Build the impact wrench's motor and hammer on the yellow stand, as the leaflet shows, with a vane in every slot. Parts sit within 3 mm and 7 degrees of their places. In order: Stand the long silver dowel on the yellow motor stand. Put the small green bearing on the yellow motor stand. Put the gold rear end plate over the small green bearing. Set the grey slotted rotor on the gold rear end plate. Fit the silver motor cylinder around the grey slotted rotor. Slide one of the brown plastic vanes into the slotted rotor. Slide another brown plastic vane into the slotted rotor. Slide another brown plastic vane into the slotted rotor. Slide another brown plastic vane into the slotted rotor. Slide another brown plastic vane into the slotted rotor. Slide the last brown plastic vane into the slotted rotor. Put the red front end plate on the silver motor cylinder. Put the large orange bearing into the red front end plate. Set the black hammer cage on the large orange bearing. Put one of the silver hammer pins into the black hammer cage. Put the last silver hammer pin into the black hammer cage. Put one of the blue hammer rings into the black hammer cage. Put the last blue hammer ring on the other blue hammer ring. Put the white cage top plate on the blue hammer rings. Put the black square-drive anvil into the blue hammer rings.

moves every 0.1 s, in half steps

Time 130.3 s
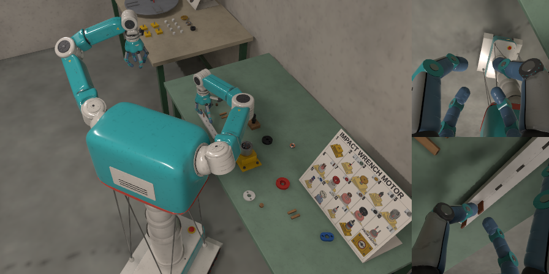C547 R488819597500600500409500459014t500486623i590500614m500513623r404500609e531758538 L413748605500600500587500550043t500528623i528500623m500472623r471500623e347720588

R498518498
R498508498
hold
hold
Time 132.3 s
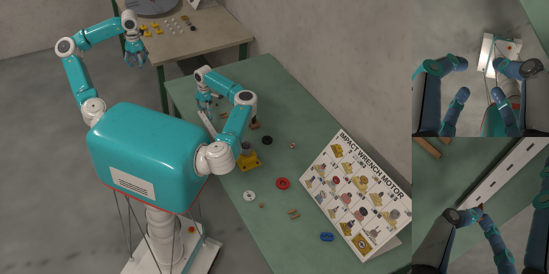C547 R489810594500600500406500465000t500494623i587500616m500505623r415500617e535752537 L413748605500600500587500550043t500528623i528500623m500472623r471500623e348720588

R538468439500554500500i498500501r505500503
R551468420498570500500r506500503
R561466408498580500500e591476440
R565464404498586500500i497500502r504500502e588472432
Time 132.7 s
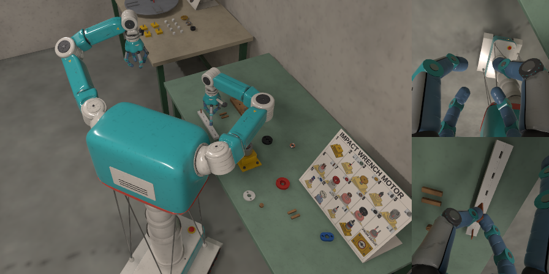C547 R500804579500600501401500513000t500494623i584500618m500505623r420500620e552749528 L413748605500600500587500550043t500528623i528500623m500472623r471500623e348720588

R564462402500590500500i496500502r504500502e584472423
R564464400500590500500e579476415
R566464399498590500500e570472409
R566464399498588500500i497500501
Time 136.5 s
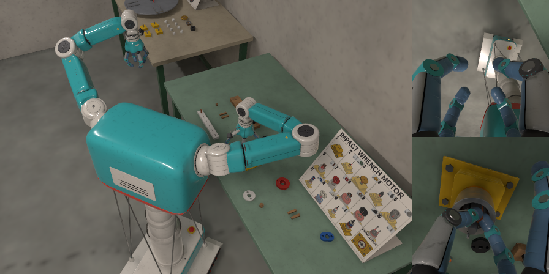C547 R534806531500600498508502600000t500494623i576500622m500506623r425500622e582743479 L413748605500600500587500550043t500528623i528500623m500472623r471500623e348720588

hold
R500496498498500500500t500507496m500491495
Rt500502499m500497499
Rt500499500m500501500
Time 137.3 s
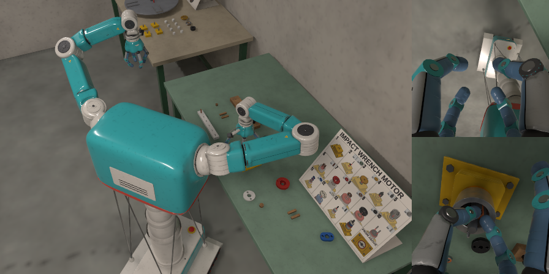C547 R534806531500600498508502600004t500491622i576500622m500509623r425500622e582742479 L413748605500600500587500550043t500528623i528500623m500472623r471500623e348720588

Ri511500494r490500495
Rt500499500i514500492r488500494
Rt500499500m500501500r485500491
R500494500i511500492r489500493
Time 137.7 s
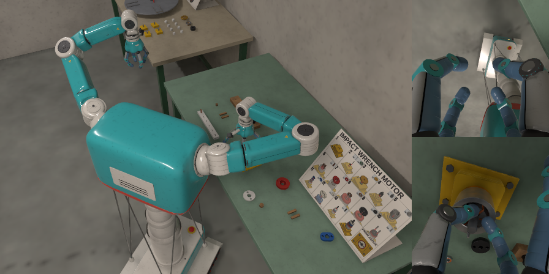C547 R534806531500600498508502600010t500489623i587500616m500512623r414500616e582742479 L413748605500600500587500550043t500528623i528500623m500472623r471500623e348720588

R500484498i508500494r491500493
R498472498i506500495r494500495
R496454503502496500500
R493442509500492500500i501500499r498500498
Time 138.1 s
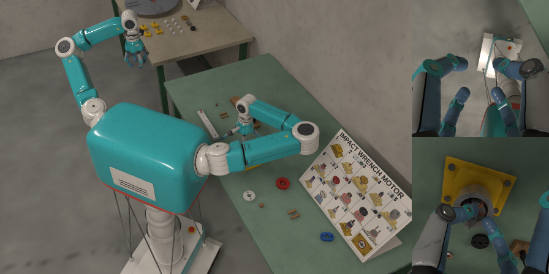C547 R533800531500600498507502600010t500488623i595500610m500512623r407500612e582740479 L413748605500600500587500550043t500528623i528500623m500472623r471500623e348720588

R482452525500480500500i502500498r498500498
R471470542500466502500i503500497
R461490557500454502500r498500498
R455506567500446500500r496500496
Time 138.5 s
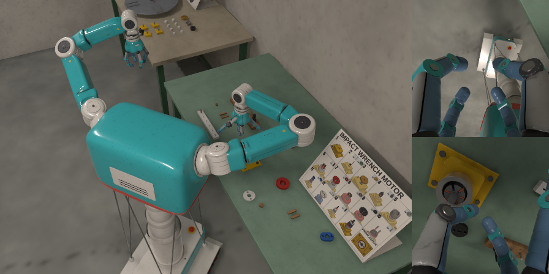C547 R528794540499600498484502599010t500488623i594500610m500512623r408500613e579739489 L413748605500600500587500550043t500528623i528500623m500472623r471500623e348720588

R447514580502434500500i502500498
R440516589502426502500e452522600
R435516596502422502500e440520602
R435516596502422500500e435518592
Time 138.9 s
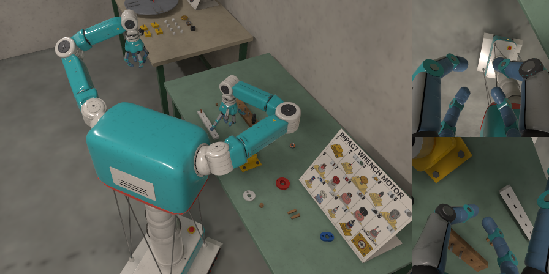C547 R515798559499600498436501577010t500488623i594500611m500512623r408500612e569744511 L413748605500600500587500550043t500528623i528500623m500472623r471500623e348720588

R435518596502420500500i502500498e426516588
R435516596504420501500
R435516596504422501500
R435518596502422500500i502500498
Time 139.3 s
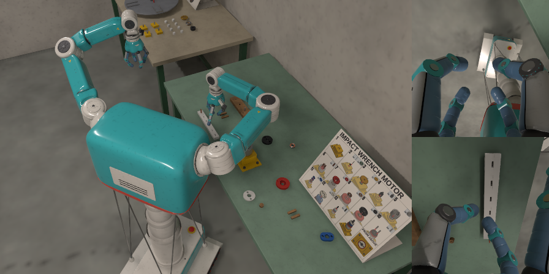C547 R501802580500600499404500528010t500488623i593500612m500512623r408500612e551748528 L413748605500600500587500550043t500528623i528500623m500472623r471500623e348720588

R439516592502424500500
R444514585504428499500
R451514571504440499500i502500498
R461518557502452500500i504500496
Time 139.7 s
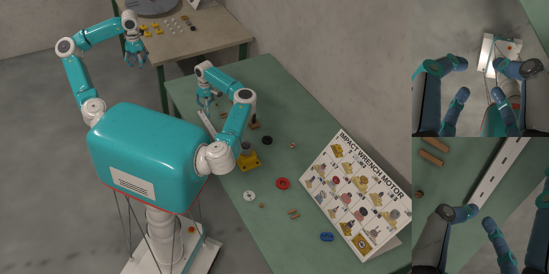C547 R488807598500600499403500477010t500488623i592500612m500512623r408500612e530751539 L413748605500600500587500550043t500528623i528500623m500472623r471500623e348720588

R475530541502466500500
R484540527502478500500
R492534514502488502500
R496522503
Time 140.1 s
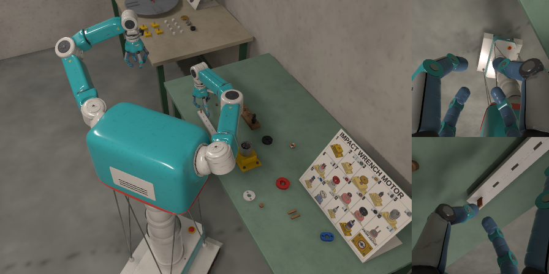C547 R484814605500600499409500459010t500488623i592500612m500512623r408500612e519755542 L413748605500600500587500550043t500528623i528500623m500472623r471500623e348720588

hold
hold
R500496500
hold
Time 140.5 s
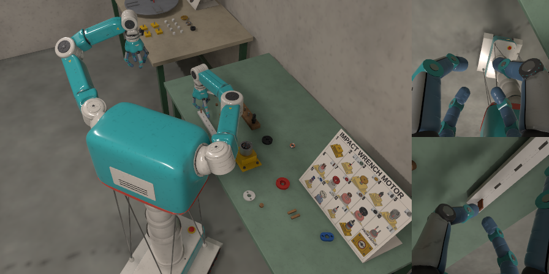C547 R484816605500600500409500459010t500488623i592500612m500512623r408500612e520756541 L413748605500600500587500550043t500528623i528500623m500472623r471500623e348720588

hold
R498508498t500498500m500502500
R497522496
R497526496
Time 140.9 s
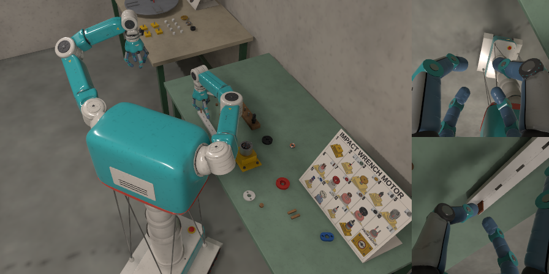C547 R484819605500600500409500459013t500487623i592500612m500513623r408500612e519758541 L413748605500600500587500550043t500528623i528500623m500472623r471500623e348720588

R500518498
R500508500
hold
hold
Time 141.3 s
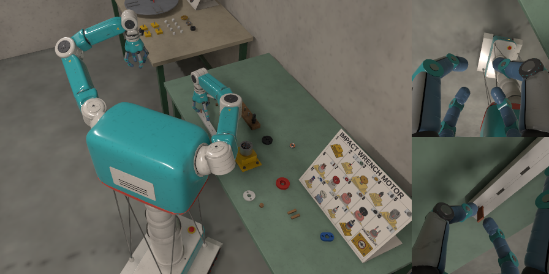C547 R484822605500600500409500459014t500486623i592500612m500514623r408500612e519760541 L413748605500600500587500550043t500528623i528500623m500472623r471500623e348720588

hold
Rt500505500m500495500
hold
Rt500505500m500495500
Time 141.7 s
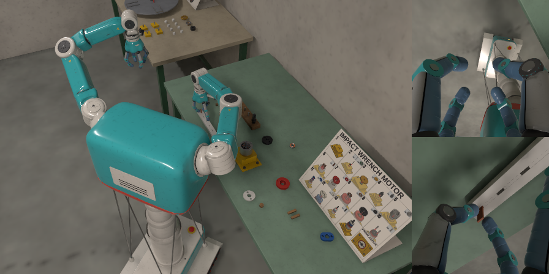C547 R484822605500600500409500459008t500489623i592500612m500511624r408500612e519760541 L413748605500600500587500550043t500528623i528500623m500472623r471500623e348720588

Rt500505500m500494500
Rt500505500m500494500
Rt500505500m500494500
Rt500502499m500496498
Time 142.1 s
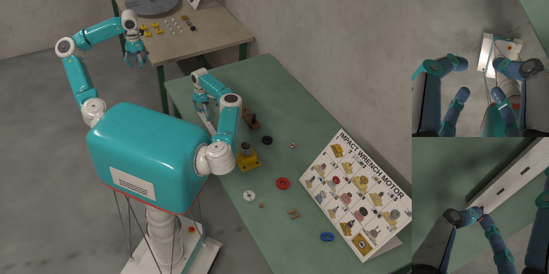C547 R484822605500600500409500459000t500494624i592500612m500507625r408500612e519760541 L413748605500600500587500550043t500528623i528500623m500472623r471500623e348720588

Rt500505496i503500498m500491494r497500498
R500490498t500508494i499500500m500486490r501500500
R500478498i496500503r503500503
R500462498t500509495i495500504r505500504
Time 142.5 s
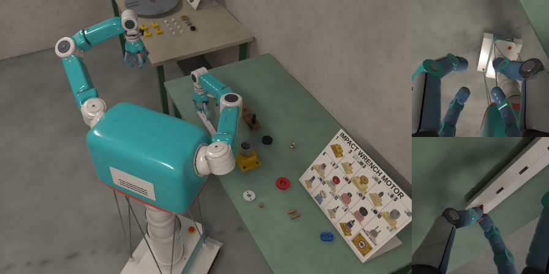C547 R484820605500600500409500459000t500494623i591500613m500505623r409500613e519759541 L413748605500600500587500550043t500528623i528500623m500472623r471500623e348720588

R499450496i495500504r505500504e507468503
R504450489500504500500i494500504r506500504
R514460475500508500500r504500503
R529470454500516500500i496500503r504500502
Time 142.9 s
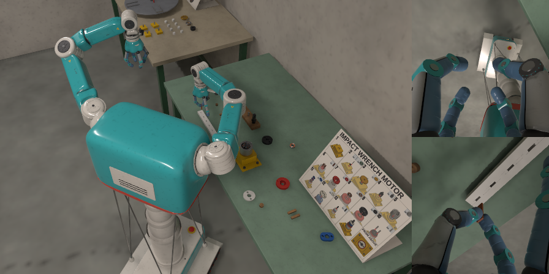C547 R485811602500600500408500462000t500494623i585500617m500505623r415500617e524753541 L413748605500600500587500550043t500528623i528500623m500472623r471500623e347720588

R540472436500524500500i495500503r504500502
R551472418500532500500i496500502r502500501
R557468407498536500500i499500500r504500502e603476448
R562468400498538500500i499500500m500487493r504500502e601478438
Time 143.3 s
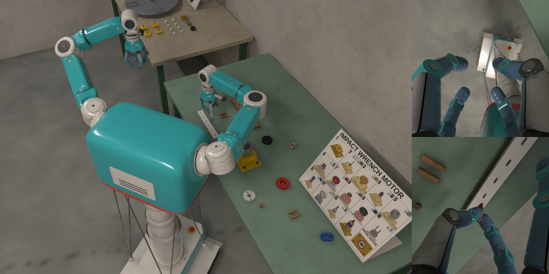C547 R496805586500600501402500483000t500494623i580500620m500505623r418500619e545750532 L413748605500600500587500550043t500528623i528500623m500472623r471500623e347720588

R564466400498538500500i497500501e594480431
R562468400498538500500i496500502r504500502e586478424
R562464400498540500500i496500502m500487492e577474420
R562468398498540500500
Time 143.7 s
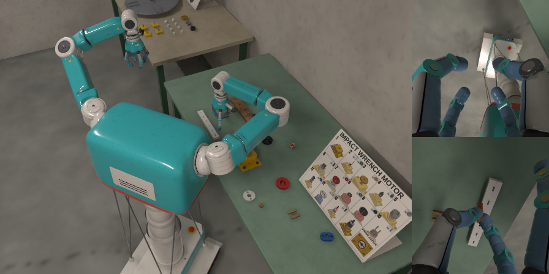C547 R510799565500600501401500512000t500494623i578500621m500506623r423500621e564745516 L413748605500600500587500550043t500528623i528500623m500472623r471500623e348720588

R562466400498538500500
R562468402498538500500
R560468402498536500500
R554470412500532500500
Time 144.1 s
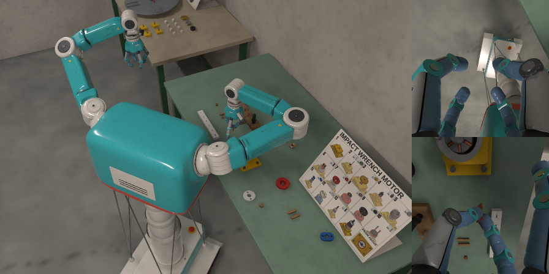C547 R524793544500600500408500539000t500494623i576500622m500505623r423500622e577740495 L413748605500600500587500550043t500528623i528500623m500472623r471500623e348720588

R546474425500528500500
R537486441498524500500
R532506450498520500500
R524524461498514500500
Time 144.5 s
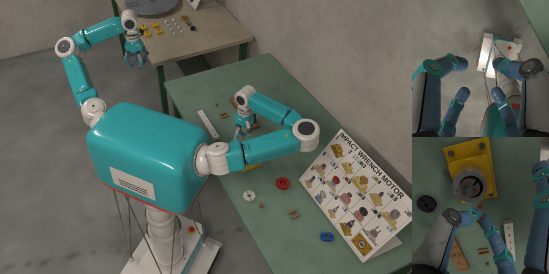C547 R533791531500600500417500555000t500494623i576500622m500505623r423500622e582737477 L413748605500600500587500550043t500528623i528500623m500472623r471500623e347720588

R512540478500508500500
R505540493
R502530498
R500516498
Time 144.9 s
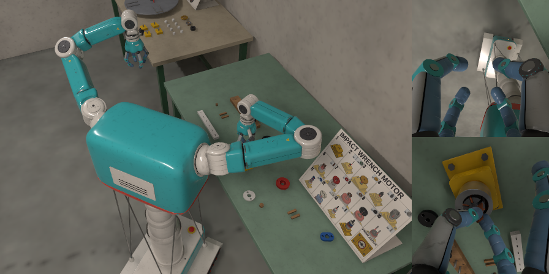C547 R535799528500600500419500558000t500494623i576500622m500505623r423500622e583740473 L413748605500600500587500550043t500528623i528500623m500472623r471500623e347720588

hold
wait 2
R500496500
hold
hold
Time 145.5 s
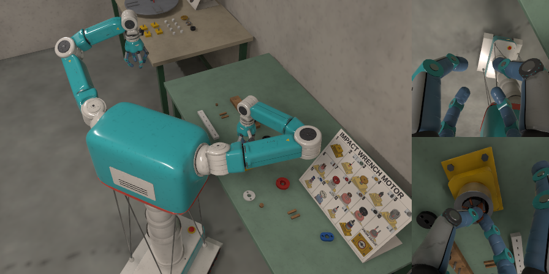C547 R535800528500600500419500558000t500494623i576500622m500505623r423500622e583740474 L413748605500600500587500550043t500528623i528500623m500472623r471500623e347720588

R502496500498498500500
hold
R500498498
R498500498500498500500
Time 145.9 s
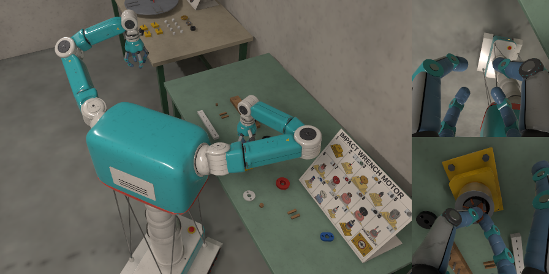C547 R535800528500600499418500558000t500494623i576500622m500505623r423500622e583740474 L413748605500600500587500550043t500528623i528500623m500472623r471500623e347720588

hold
R498500500
R498502500
R498504498
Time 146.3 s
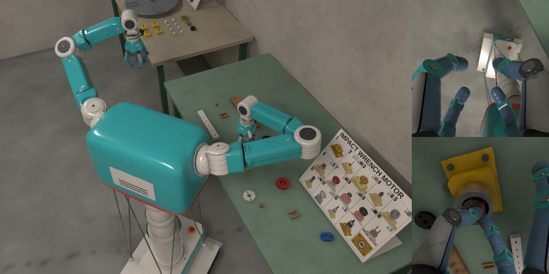C547 R535801528500600499418500557000t500494623i576500622m500505623r423500622e583741474 L413748605500600500587500550043t500528623i528500623m500472623r471500623e347720588

R500504498
R500510498
R502516500
R502516500
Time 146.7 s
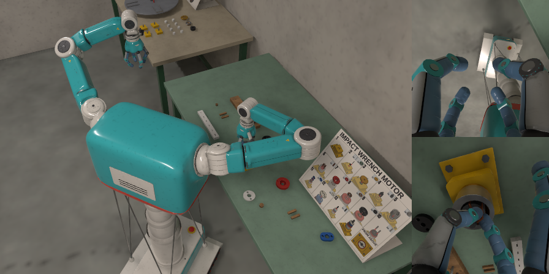C547 R535804528500600499418500557000t500494623i576500622m500505623r423500622e583742474 L413748605500600500587500550043t500528623i528500623m500472623r471500623e347720588

R500510500
R500504498
hold
hold
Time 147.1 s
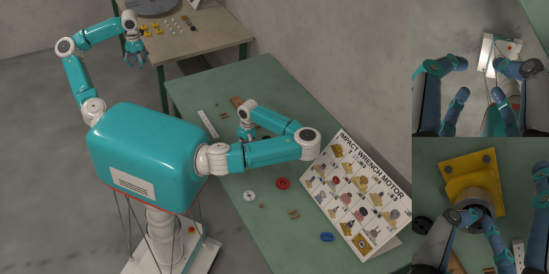C547 R535806528500600499418500557000t500494623i576500622m500505623r423500622e583743475 L413748605500600500587500550043t500528623i528500623m500472623r471500623e347720588

hold
Rt500505498m500494497
Rt500501500m500499500
Rt500498500m500501500
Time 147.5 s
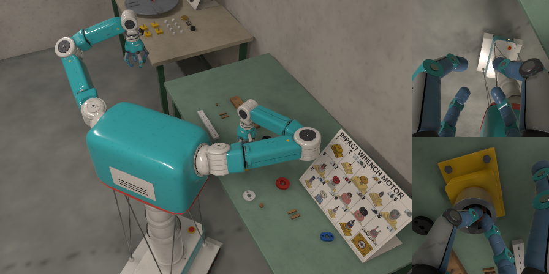C547 R535806528500600499418500557000t500494623i576500622m500506624r423500622e583743475 L413748605500600500587500550043t500528623i528500623m500472623r471500623e347720588

Rt500497499m500502499
Rt500496499m500503499
Rt500496500i506500497m500505500r494500497
Ri512500493m500505500r488500493
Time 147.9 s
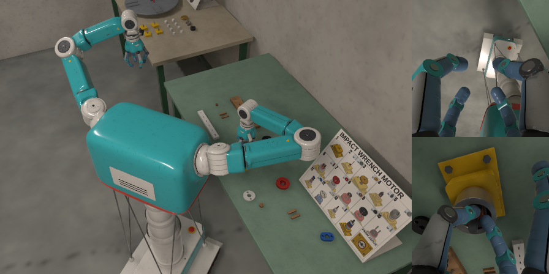C547 R535806528500600499418500557006t500490623i577500621m500509623r423500621e583743474 L413748605500600500587500550043t500528623i528500623m500472623r471500623e347720588

Ri515500490m500503500r486500491
Ri511500493r487500491
Ri509500493r491500493
R498490500i506500495r494500495
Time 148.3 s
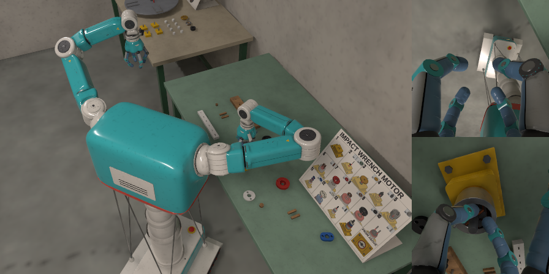C547 R535806528500600499418500557010t500488623i592500612m500512623r407500612e583743474 L413748605500600500587500550043t500528623i528500623m500472623r471500623e347720588

R498482498
R500472498i503500498r498500498e497478496
R500462498e497478496
R501460504500506500500e498480498
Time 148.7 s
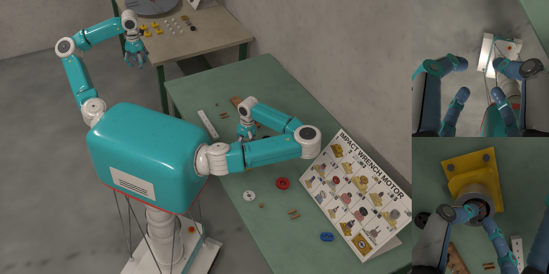C547 R535801528500600499418500557010t500488623i596500608m500512623r404500609e583740474 L413748605500600500587500550043t500528623i528500623m500472623r471500623e348720588

R504468511500516500500e497484505
R507478519500526500500e498494511
R508486525500530500500
R508492523502528500500
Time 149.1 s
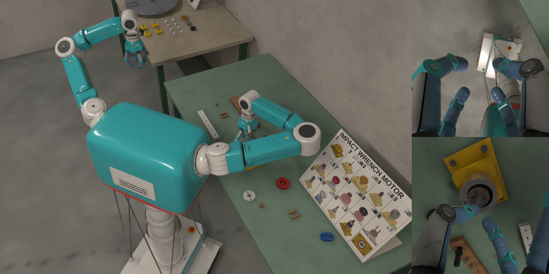C547 R537796532500600499428500570010t500488623i596500609m500512623r404500609e582738476 L413748605500600500587500550043t500528623i528500623m500472623r471500623e348720588

R505494515502520498500
R503494508500512498500
R500496502500504500500
hold
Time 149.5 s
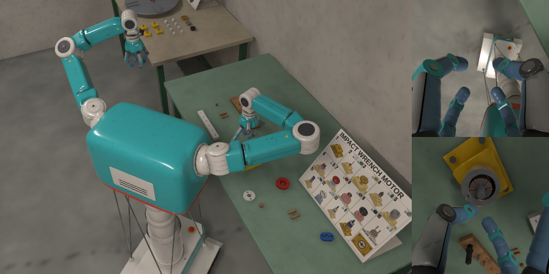C547 R537796535500600500436501577010t500488623i596500609m500512623r404500609e582738478 L413748605500600500587500550043t500528623i528500623m500472623r471500623e348720588

hold
hold
Rt500496501i499500501m500503501r501500501
Rt500482505i494500505m500518505r506500505
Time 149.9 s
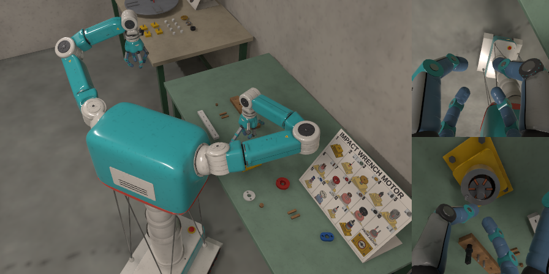C547 R537796535500600500436500577011t500488623i596500609m500512623r404500609e582739478 L413748605500600500587500550043t500528623i528500623m500472623r471500623e348720588

Rt500461505i485500510m500539505r514500510
Rt500448500i480500512m500552500r520500512
Rt500458496i482500510m500546496r518500511
Rt500474494m500529494r512500506
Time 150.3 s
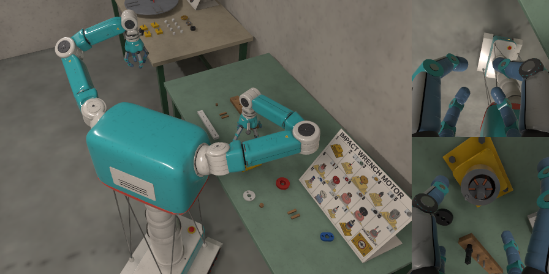C547 R537796535500600500436500577108t500438627i578500620m500559627r421500620e582739478 L413748605500600500587500550043t500528623i528500623m500472623r471500623e348720588

Rt500489496
Rt500495498
hold
Rt500499500
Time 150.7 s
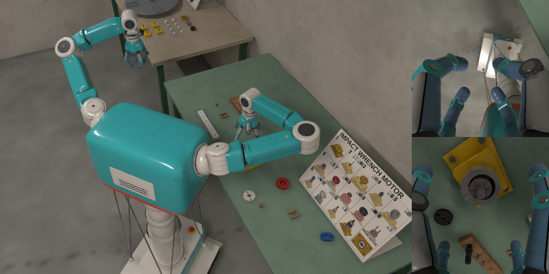C547 R537796535500600500436500577126t500427623i573500623m500572623r427500623e582739478 L413748605500600500587500550043t500528623i528500623m500472623r471500623e348720588

R500490500t500511500i491500500m500492500r509500500
R498480500t500513500i488500500m500488500r513500500
R497468505500492500500t500512500i489500500m500489500r512500500
R494462511500480500500t500508500i489500500m500489500r511500500
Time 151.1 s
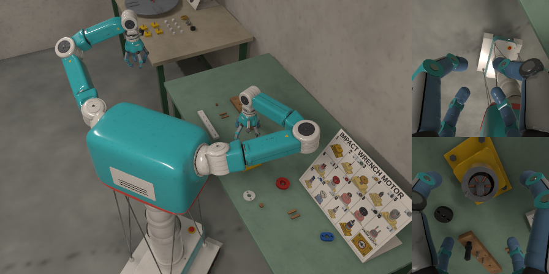C547 R537792535500600500434500575110t500439623i562500623m500562623r439500623e582737478 L413748605500600500587500550043t500528623i528500623m500472623r471500623e348720588

R489470520500468500500t500506500i489500500m500489500r511500500
R486486527500456500500t500505500i489500500m500489500r512500500
R486502535500444500500t500505500i489500500m500489500r511500500
R482512546500430500500t500506500i489500500m500489500r512500500
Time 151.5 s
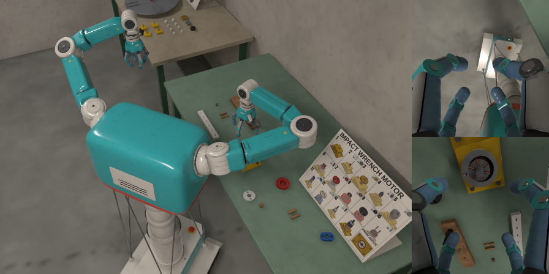C547 R534789541500600500414500551091t500445623i550500623m500550623r452500623e580738485 L413748605500600500587500550043t500528623i528500623m500472623r471500623e348720588

R479516552500418500500t500508500i490500500m500490500r505500500
R477516555500412500500t500509500i495500500m500495500r505500500e482516558
R475514555502412500500t500509500i496500500m500496500r503500500
R475514557502412500500t500501500i499500500m500499500r501500500
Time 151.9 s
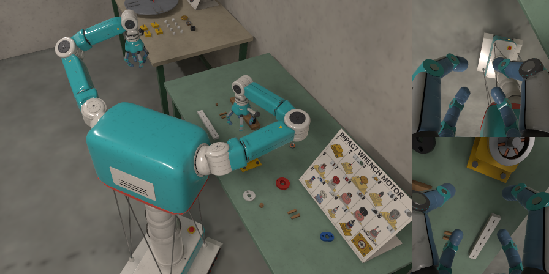C547 R529793553500600500401500490072t500455623i542500624m500541624r458500623e576742498 L413748605500600500587500550043t500528623i528500623m500472623r471500623e348720588

R477516555502414500500t500506499i485500497m500485497r515500497
R478514548500420500500t500503500i499500500m500499500r501500500
R481510542500430500500t500509499i490500498m500490498r510500498
R485506533502444500500t500501500i506500501m500506501r494500501
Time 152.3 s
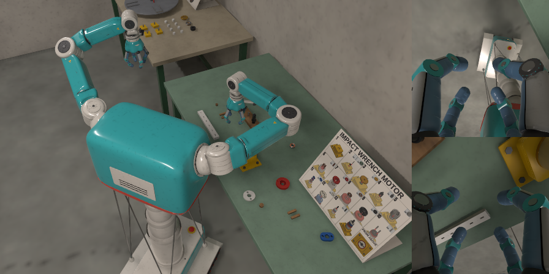C547 R525797564500600499423499436061t500461623i535500623m500535623r465500623e571747508 L413748605500600500587500550043t500528623i528500623m500472623r471500623e348720588

R488504524502460500500
R493502515502474500500r494500501
R495500507502486500500
R498498500
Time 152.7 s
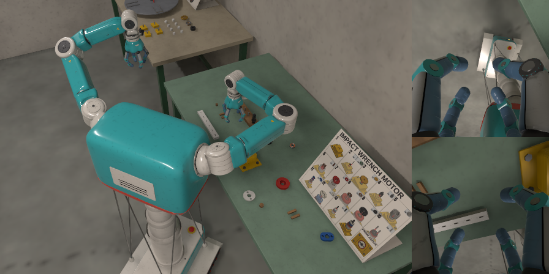C547 R523798568500600500439500421065t500460623i539500623m500539623r461500623e569748511 L413748605500600500587500550043t500528623i528500623m500472623r471500623e348720588

hold
hold
hold
B503500496
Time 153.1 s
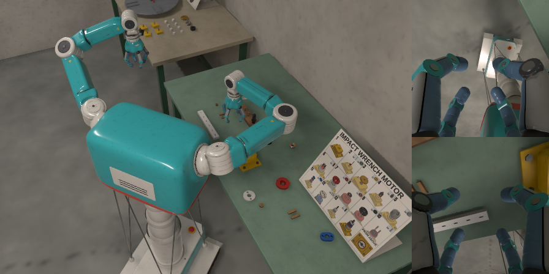C547 R523799568500600500439500421066t500460623i540500623m500539623r461500623e569748511 L413748605500600500587500550043t500528623i528500623m500472623r471500623e348720588

B510500484
B520499465
L505498503 B528498449
B535497441
